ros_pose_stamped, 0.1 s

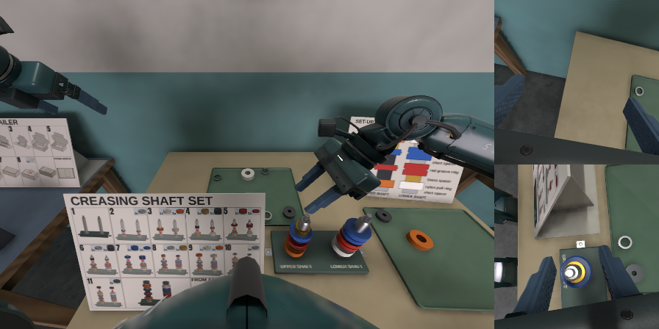R 337 -127 1072, -7 54 -84, 99 13 0, 48. L 502 409 1197, 61 0 -79, 0 -100 0, 110. Base. Head 0 41. Camera 113 0 1360, 75 0 -66, 0 -100 0
right_pose: {position: {x: 0.3366, y: -0.1270, z: 1.0719}, orientation: {x: -0.631, y: -0.722, z: -0.187, w: 0.214}}
right_gripper: {position: 0.0479}
left_pose: {position: {x: 0.5016, y: 0.4092, z: 1.1968}, orientation: {x: -0.946, y: 0.002, z: -0.325, w: 0.001}}
left_gripper: {position: 0.1100}
base: {forward: 0.0000, left: 0.0000, turn_left: 0.000}
head: {pan: -0.001, tilt: 0.722}

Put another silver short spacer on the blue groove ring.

right_pose: {position: {x: 0.3583, y: -0.1102, z: 1.0573}, orientation: {x: -0.584, y: -0.771, z: -0.152, w: 0.204}}
left_pose: {position: {x: 0.5018, y: 0.4091, z: 1.1973}, orientation: {x: -0.946, y: 0.002, z: -0.325, w: 0.001}}
